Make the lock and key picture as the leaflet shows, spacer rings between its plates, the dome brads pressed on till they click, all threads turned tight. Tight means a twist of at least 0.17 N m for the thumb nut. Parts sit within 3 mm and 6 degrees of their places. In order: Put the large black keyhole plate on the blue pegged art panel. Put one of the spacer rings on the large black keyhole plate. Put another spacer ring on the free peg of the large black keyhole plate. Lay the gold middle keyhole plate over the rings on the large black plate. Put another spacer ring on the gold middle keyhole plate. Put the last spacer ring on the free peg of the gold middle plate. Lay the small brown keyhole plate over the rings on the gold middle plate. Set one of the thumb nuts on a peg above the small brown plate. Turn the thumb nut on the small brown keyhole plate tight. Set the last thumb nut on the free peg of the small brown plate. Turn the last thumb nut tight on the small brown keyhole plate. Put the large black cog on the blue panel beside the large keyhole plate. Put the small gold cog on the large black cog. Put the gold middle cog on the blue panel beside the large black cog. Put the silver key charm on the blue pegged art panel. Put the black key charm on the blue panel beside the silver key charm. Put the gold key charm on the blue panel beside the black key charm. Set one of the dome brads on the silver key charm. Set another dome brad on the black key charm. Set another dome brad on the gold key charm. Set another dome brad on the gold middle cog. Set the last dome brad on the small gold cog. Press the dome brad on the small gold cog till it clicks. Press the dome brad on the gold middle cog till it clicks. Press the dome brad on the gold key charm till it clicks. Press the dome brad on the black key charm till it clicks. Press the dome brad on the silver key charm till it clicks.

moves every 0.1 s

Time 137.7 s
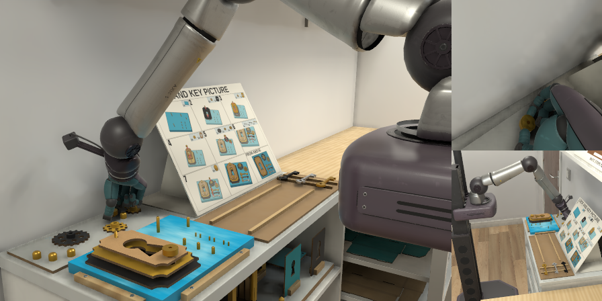C513 R437588468476597501506500600009t517529606i518563607m506543571r490540563l479539557e505470430

Rm500500497r500500497
R501496500m500500497r500500497l500500498
R501491500m500500497r500500497l500500498
R502480499m500500497l500500498
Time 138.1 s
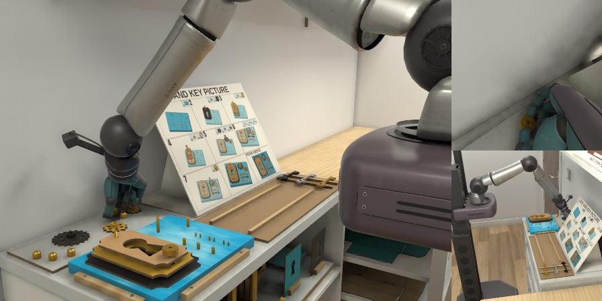C513 R437588467476597501506500600008t517530606i518563608m506543568r490540560l479540554e505469430

R503467496m500500497r500501497l500501498
R506460487
R510461473m500501498l500501499
R515470457m500501498r499501499l500501499
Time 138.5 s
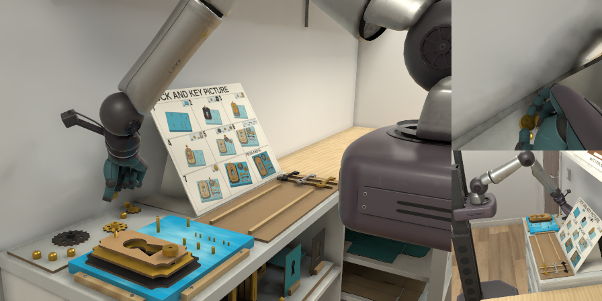C513 R439576463476597501506500600009t517530607i518563608m506544564r490541557l478541552e509460428

R520482440
R524491429
R526497422m500501499r500502499
R527499421
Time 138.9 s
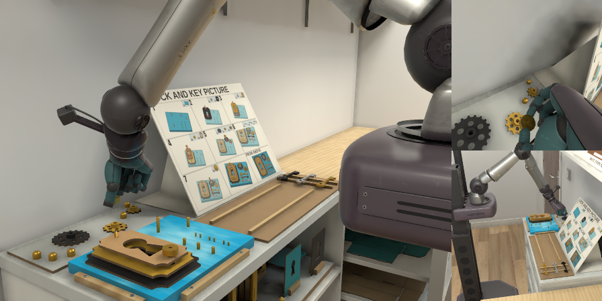C513 R445573441476597501506500600009t517530607i518563608m506545563r490543556l478541551e509451420

R528499422
R525499430
R521499443
R515500461
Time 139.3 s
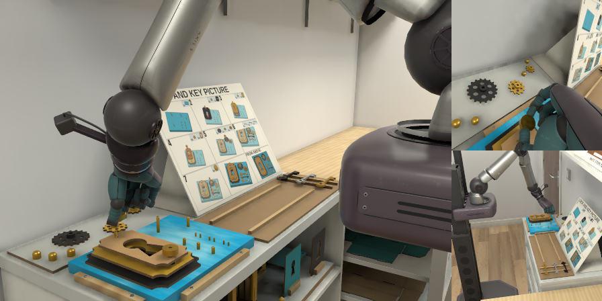C513 R453573420476597502506500600009t517530607i518563608m506545562r490543556l478541551e506448411

R509500478
hold
hold
hold
hold
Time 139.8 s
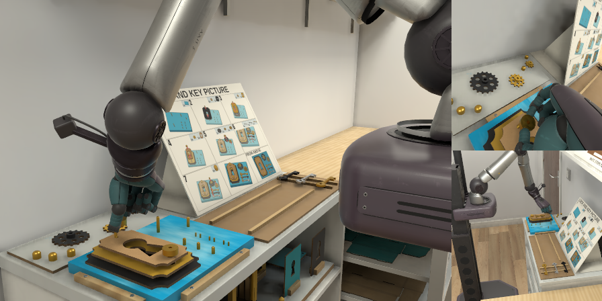C513 R454573416476597501506500600009t517530607i518563608m506545562r490543556l478541551e505447409

R499501500
R497504501499500499500
R496505501
R496505501
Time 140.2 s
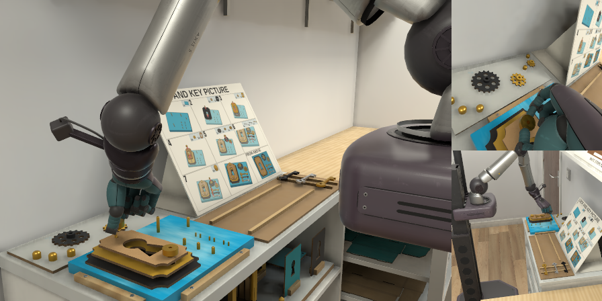C513 R453574416477597501506501600009t517530607i518563608m506545562r490543556l478541551e505448409

R498505501
R500505500
R500505500
R501506500t500504498i501494498
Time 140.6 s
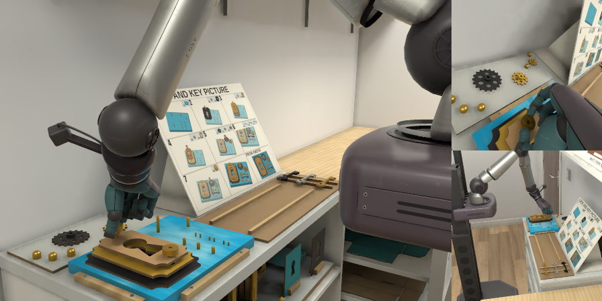C513 R452576416477597500506501600009t517530607i518563608m506545562r490543556l478541551e504450409

Rt500501499i500498499
R501503500t500499500i500501500
R501501500t500496500i500503500
Rt499494500i499504500
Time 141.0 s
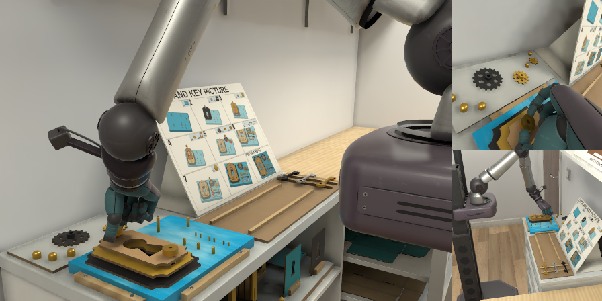C513 R452577416477597501506501600013t517527607i518565608m506545562r490543556l478541551e503451410

Rt499494500i499506499m500499505r500498503l500499502
Rt500498500m500498507r500496505l501498505
Ri500502500m500499508r500499505l500499504
Rm500500506r500499503
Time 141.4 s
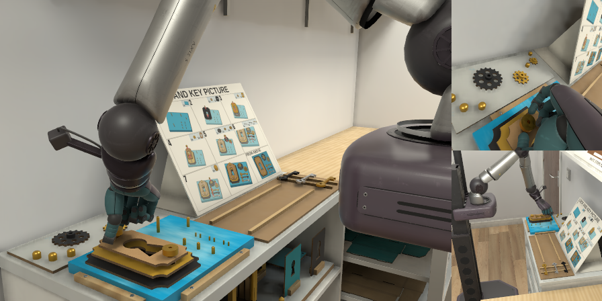C513 R452577416477597500506501600018t517524607i517570608m506544570r490541561l478540555e503451410

R502499500500498500500i500499500m500500505r500500502l500500502
R501499501500486499500r500500502
R501499502500472499500r500500502
R500499503501453498500r500500502l500500502
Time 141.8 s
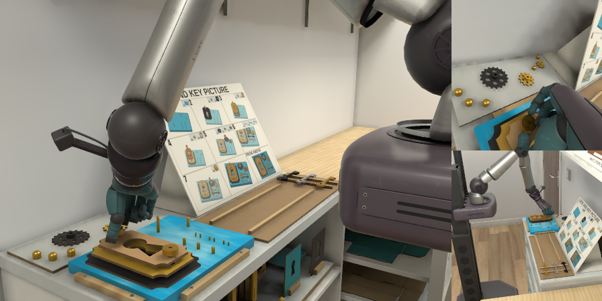C513 R452577416478597497489501599018t517524607i517570608m506543574r490541563l478540557e504450410

R500499502501438497500r500500502
R501499501502429497500r500500502
R502499500502425497500r500500502l501500501e541500551
R503500499503423497500
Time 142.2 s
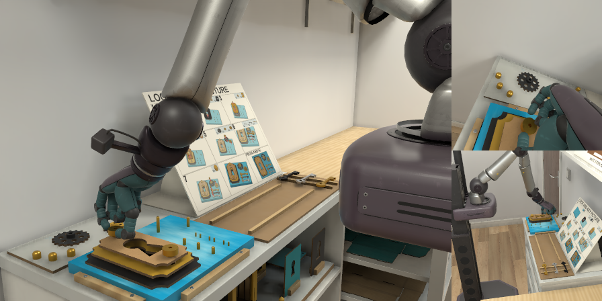C513 R451577416488598485425501566018t517524607i517569608m506543574r490540566l478540559e512447419

R502499499503420498500
R502499500504419499500
R503499502504418501500e560559579
R503498505505418503500
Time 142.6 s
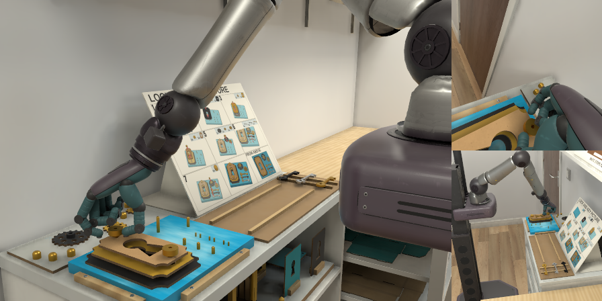C513 R451578414503599485400502496018t517524607i517569608m506543574r490540566l479540559e528456441

R501497505504418504500
R501497504503417505500
R501498502502417504500
R501499501501417504500
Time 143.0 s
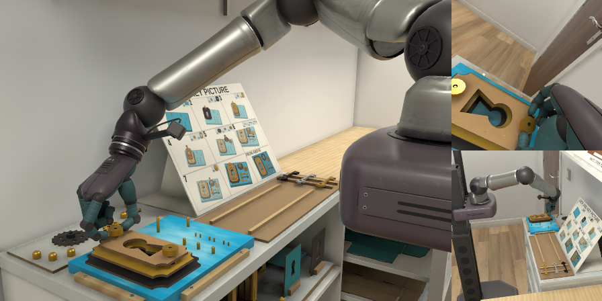C513 R452577416508600497450501413018t517524607i517569607m506543574r490540566l479540559e534477453

R501499499500417504500
R502499499499418504500
R502499498498418503500
R502499498497417503500
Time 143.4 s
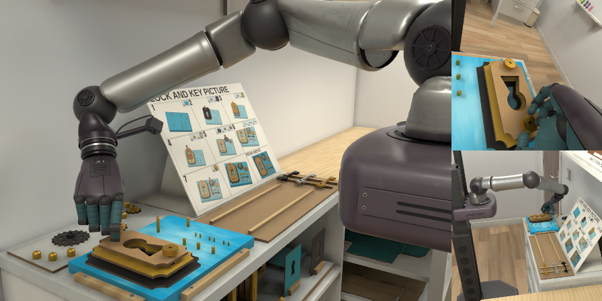C513 R452578416504600502525501403018t517524607i517569608m506543574r490540566l479540559e519488448

R502499498497417502500t500503500i500498500
R502499498497425501500t500505500i500495500e461506466
R502498498497436500500
R501498499498456500500t500503500i500495500
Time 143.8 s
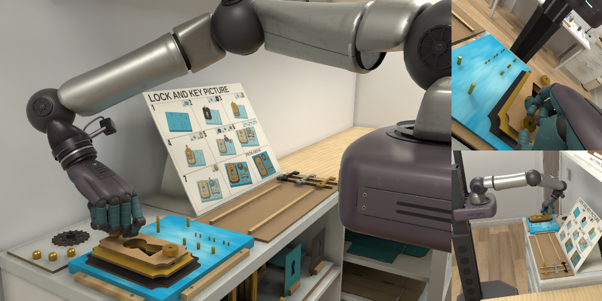C513 R452578416500600501591500458012t518527607i517565608m506543574r490540566l479540559e506490438

R501499498499474500500t500498499i501495500
Ri500495500
R501499499t499501499i500499499
Rt500505499i501497498m500500498r500500498l500500498
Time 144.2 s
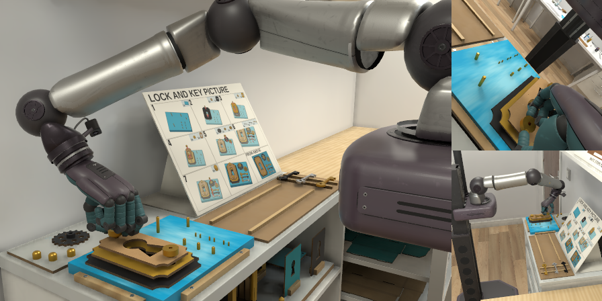C513 R453577415500600500596500473012t517527606i518563608m506543574r490540566l479540559e503489435

Rt500507498i501495497m500500497r500500497
Rt500504499i501496498m500500497r500500497l501500497
Rt500501499i500497498m500500497r500500497
Ri500497499m500500497r500500497l500500498
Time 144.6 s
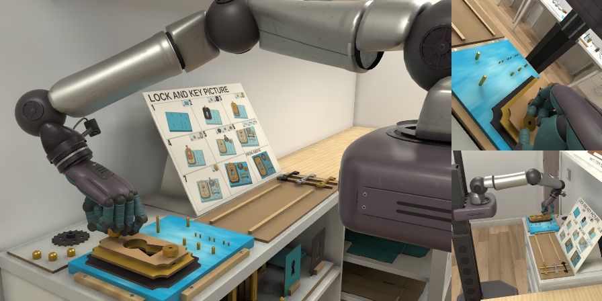C513 R452577416500600500596500473010t517528606i518563607m506544570r490540562l479540556e503489435

R501499499m500500497r500500497l500500498
Rm500500497r500500497l500500498
hold
R501499499m500501498r500501498l500501498
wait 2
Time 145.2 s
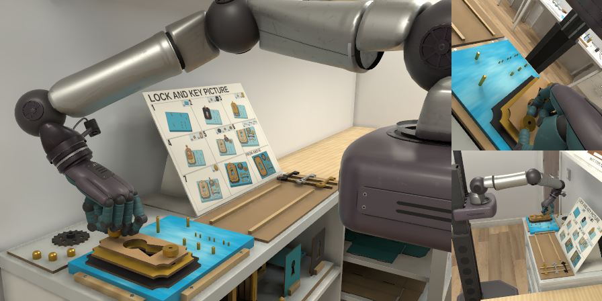C513 R452577415500600500596500473011t518528606i518563608m506544566r490541558l479541553e503489435

R501499499500521500500t500502499i501496498m500500499r499501499
R500499498500543500500t500503499i501495498m500500498l500501499
R500499499500564500500t500504498r500501499e531505530
R499499500500575500500t499501499i500497499r500501499
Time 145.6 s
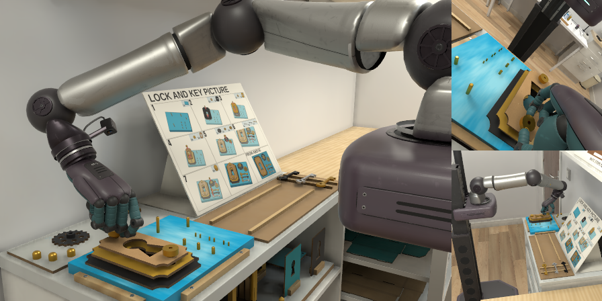C513 R452577415500600501587501450010t518529606i518563608m506545564r490542557l478541552e507490439

R499499500499580500500
R499499501499582500500t499501499
R499499501499583500500t499501499m500500501
R500499501499583500500r500500501l501499501e561470526
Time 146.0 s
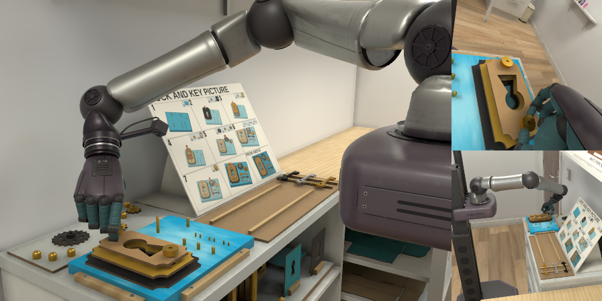C513 R452578415500600501509501400010t518528606i518563607m506545564r490542557l478542552e523486451

R500498501499583501500
R500499501499583501500
R501499501500583501500t499502499
R501500500500583501500t500503499r500500499l500501499
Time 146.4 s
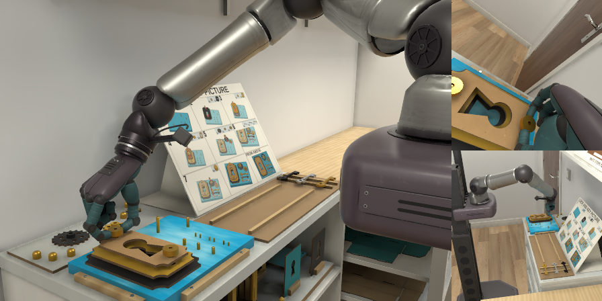C513 R452578416502600500428502431011t518528606i518562607m506545565r490542558l479541553e536471452

R501499500500580501500t500504498i501496498m500500499
R501499501501577502500t500505498i501495498r500501498e435430404
R500497504502571502500l500500499
R501495507504566501500t500504498m500500499
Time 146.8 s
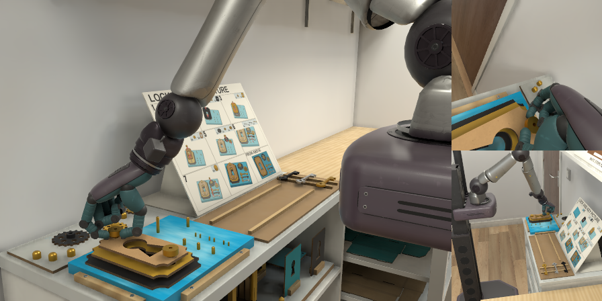C513 R452579414502600497400502497007t517530605i518561606m506545564r490543557l478542552e519449428

R502495507504561501500
R502496505503555500500t501506498i501492498
R503496504503550500500
R503497503502546500500e475501425
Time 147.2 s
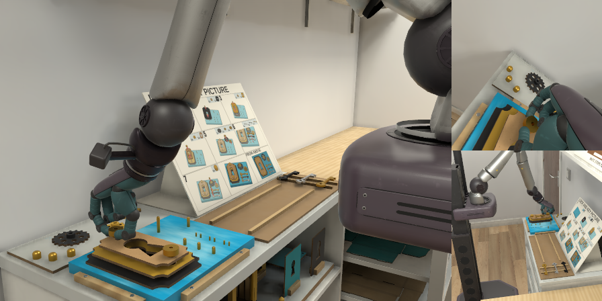C513 R452578415500600499423501564007t519531606i518561608m506545563r490543556l478542551e504443398

R503497503501545501500t498506497i501493497e483505454
R503498502501550501500e489510492
R504499501500557500500e490516513
R505500500499566498500
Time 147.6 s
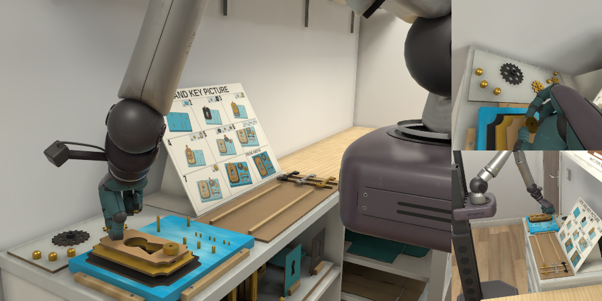C513 R451577416498600501466498594007t520531607i518560608m506545563r490543556l478542551e500445390

R506500499498574498500
R506500497498579498500
R505500496498581499500
R504500495498582499500
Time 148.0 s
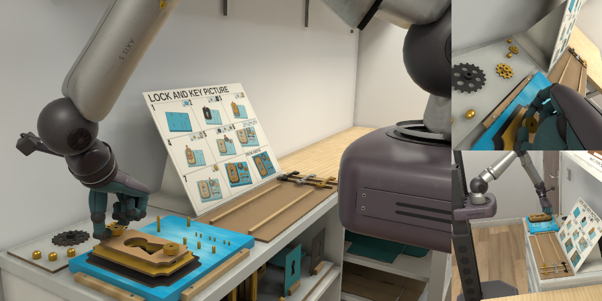C513 R452577417499600502535499594007t520531607i518560608m506545563r490543556l478542551e495454394

R503501494498582500500e487544536
R502501494498580500500t499503498i501496498e497547556
R501501494498577500500t500499500i500499500e507549569
R501500496498563500500t500498500i500502500e513542565
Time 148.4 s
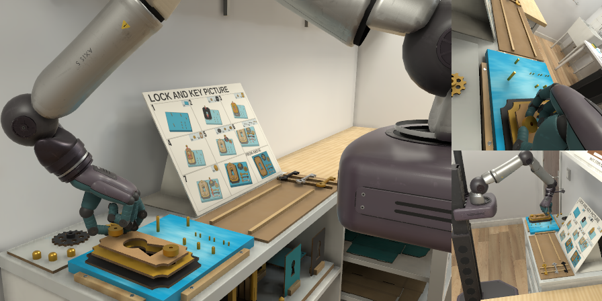C513 R453578416500600502597500523008t521530607i519561608m506545563r490543556l478542551e492467409

R500499496498541500500t498496500i499504500e511529544
Rt497492500i499509499m500499503r500499502l500499501
Rt496492500i499508499m500500506r500500504l501497503
R500500501t497496499i499505499m500499507r500499504l501498505
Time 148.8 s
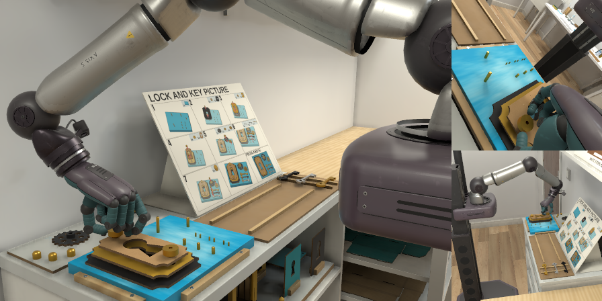C513 R453577414501600500599499489017t519524607i518568608m506544565r490542557l478541552e495474419

Rt498501499i499501500m500500506r500498506l500499503
Rt500503499i500499500m500500505r500498505l500500502
Ri500499500r500499504l500501503
Rm500500502
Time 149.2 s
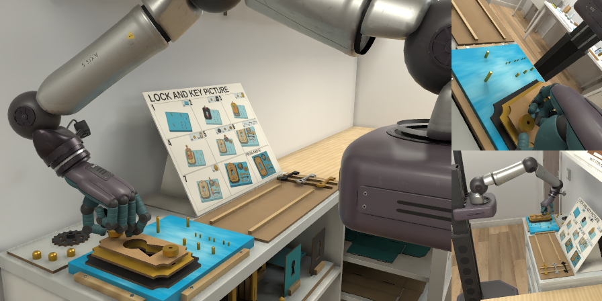C513 R452578415500600500599500487019t517523606i517570608m506544573r490540564l478539556e495474419

R501500501r500500502l500500503
R501500502
hold
R501499501
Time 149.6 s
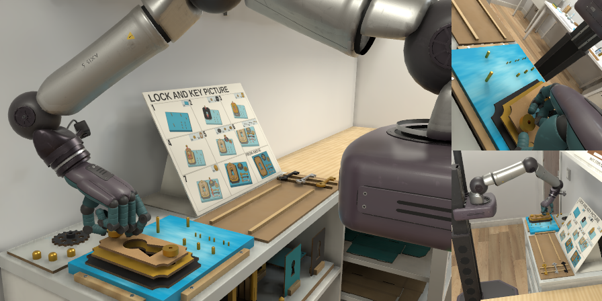C513 R452578415500600500599500487018t517524606i517570608m506544574r490540566l478539559e495475420

hold
hold
R501499500500478500500
R502499501500455500500
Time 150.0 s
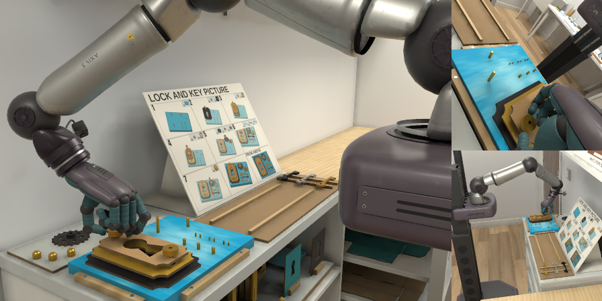C513 R452578415500600500600500497018t517524606i517570608m506544574r490540566l478539559e495474419

R502499501500434500500
R502498501500424500500
R502498502500420500500
R502498502500418500500
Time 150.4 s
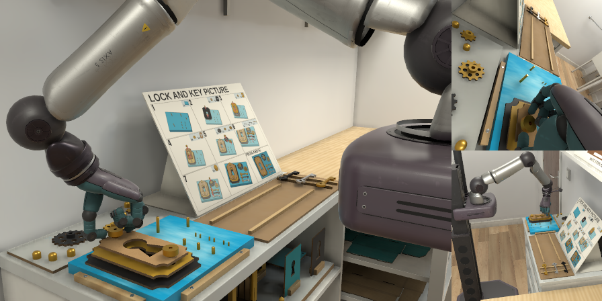C513 R452578416500600500572501569018t517524606i517570608m506544574r490540566l478539559e495467414

R501498502501417500500
R501498501501416500500
R501498500500416500500
R501498499500417500500
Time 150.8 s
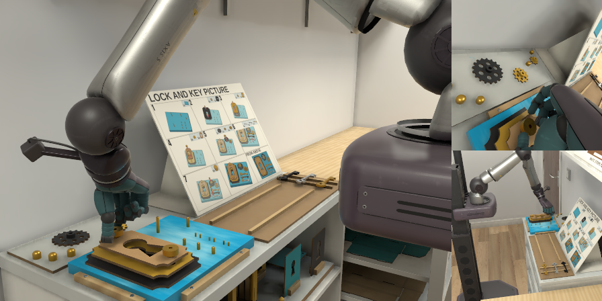C513 R452577417500600500491500600018t517524606i517570608m506544574r490540566l478539559e501455413

R502499499500418500500
R503499498500419500500t499501500
R504499498500420500500e540489538
R504500498499420500500e546502553
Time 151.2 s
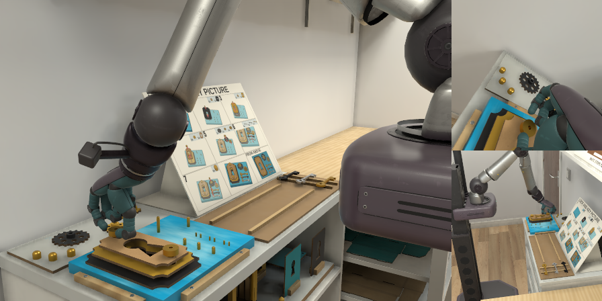C513 R451577416500600500418500557019t517523607i517570608m506544574r490540566l478539559e511448418

R504500498499420499500t499501500e552515565
R504500500500418500500
R503499501500418501500
R503498503500417501500
